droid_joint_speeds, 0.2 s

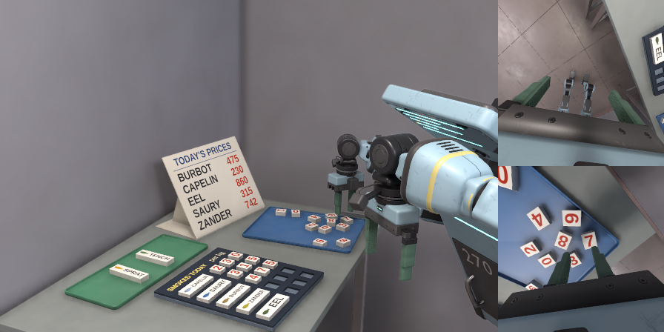R joints -45 45 88 111 83 -104 -125, 122 -660 59, 1 1 -100, -99 -17 -1, 40. L joints 146 23 -89 101 -63 97 -100, 428 62 249, 0 0 -100, 0 -100 0, 110. Torso joints 389. Base. Camera 1025 956 741, -32 -90 -28, -94 33 0

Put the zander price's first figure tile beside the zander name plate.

[-0.03, -0.10, -0.05, -0.13, -0.09, 0.08, -0.40, 0.64, 0.00, 0.00, 0.00, 0.00, 0.00, 0.00, 0.00, 0.00, 0.000, 0.000, 0.000, 0.00]
